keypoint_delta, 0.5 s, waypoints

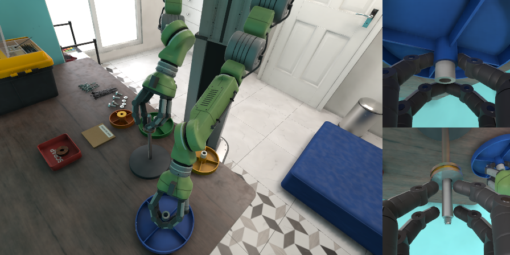R -79 425 442, -28 80 -53, 88 -1 -48, 16, tips 18 -16 146, 18 16 146, -18 17 147, -18 -17 146. L -2 590 225, -20 81 -55, 94 0 -34, 19, tips 19 16 146, 18 -19 145, -18 -5 141, -18 5 141. Base. Camera 632, 9 69 71, 99 -12 0

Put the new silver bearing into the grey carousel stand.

R500561501493501506505502499t501497502i500504503m500500500r500500500 L499500499487500506515500496t500473486i500538479m500523486r500477486
